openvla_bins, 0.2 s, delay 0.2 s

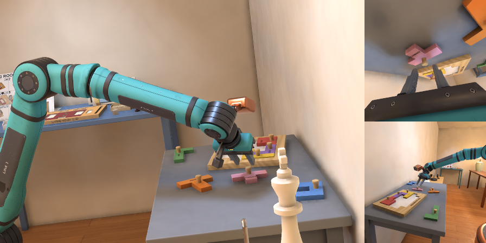R 185 116 1715, 40 54 74, -89 3 45, 38. Camera 551, -14 -97 -20

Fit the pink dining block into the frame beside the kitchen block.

131 133 132 128 128 128 87
